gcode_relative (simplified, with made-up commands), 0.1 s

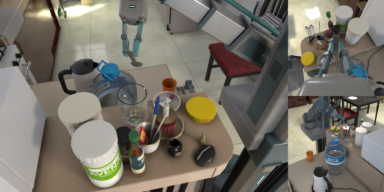R 5 620 513, -76 22 -61, 29 96 -1, 13. Base. Camera -482 649 842, 69 -8 -72, -16 -99 -4

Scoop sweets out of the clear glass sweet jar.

G91 G1 X-16.4 Y3.7 Z6.0 A0.3 B2.0 C1.5 S0.1
